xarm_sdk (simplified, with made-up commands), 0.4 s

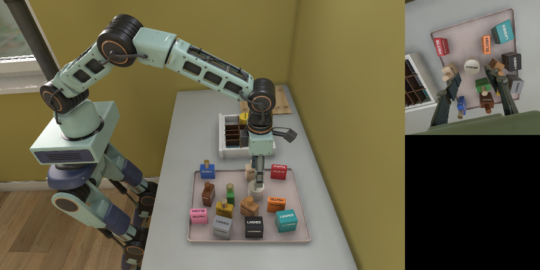R 630 -167 944, 0 0 -100, 0 -100 0, 66. Base. Camera 548 -723 1589, -10 75 -65, 99 4 -10
arm.set_servo_cartesian([630.4, -167.4, 944.5, -179.8, 0.3, 0.0])
arm.set_gripper_position(406)
base.move(0.0, 0.0, 0.0)

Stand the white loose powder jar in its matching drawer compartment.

arm.set_servo_cartesian([630.9, -165.5, 927.2, -180.1, 0.3, -0.1])
